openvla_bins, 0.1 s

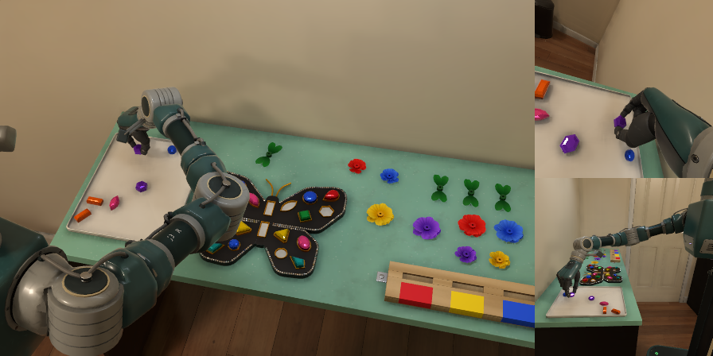R -309 -75 1571, 2 63 78, -77 -49 41, 10, tips 15 29 124, 16 64 125, 7 44 63, -10 42 57, -22 42 51. Base. Camera 1967, -4 -65 -76

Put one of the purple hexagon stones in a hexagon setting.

142 134 122 126 120 118 0 128 128 128 128 128 128 128 128 128 128 128 128 128 128 128 128 128 128
